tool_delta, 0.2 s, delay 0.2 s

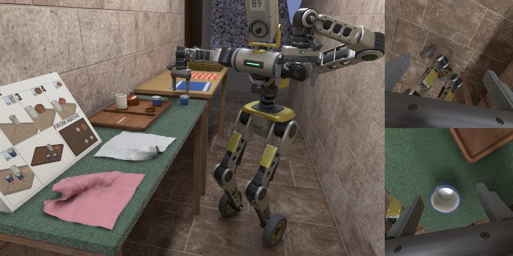R -62 388 1521, -3 100 -3, -84 0 54, 79. L 362 207 934, 0 100 0, -100 0 5, 110. Base. Camera 480, 1 38 92, 100 -1 0

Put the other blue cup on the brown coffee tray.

R479484501501495500500 L500500500 B500500500
